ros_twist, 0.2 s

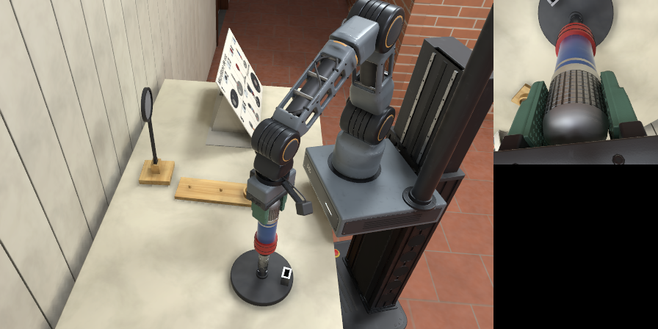R 399 245 1091, 0 0 -100, 83 56 0, 45. Base. Camera 596 815 1753, -18 -73 -66, -98 21 4

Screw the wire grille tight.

twist: {linear: {x: 0.000, y: 0.000, z: 0.000}, angular: {x: 0.00, y: 0.01, z: -2.09}}
gripper: {position: 0.036}
cmd_vel: {linear: {x: 0.000, y: 0.000}, angular: {z: 0.00}}
